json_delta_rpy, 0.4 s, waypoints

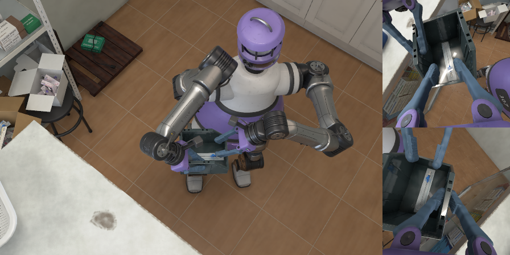R 417 -263 147, 5 64 -76, 100 -9 0, 4. L 365 -188 155, -6 -70 -71, -99 11 -3, 32. Camera 838 -392 1295, -43 9 -90, 13 99 4

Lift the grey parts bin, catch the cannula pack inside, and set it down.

{"right": {"position": {"x": 15.9, "y": -54.5, "z": -1.6}, "rotation": {"roll": -0.2, "pitch": 0.3, "yaw": -9.2}, "grip": 0.00}, "left": {"position": {"x": -8.5, "y": 61.4, "z": 47.7}, "rotation": {"roll": 0.1, "pitch": 0.0, "yaw": -0.1}}}
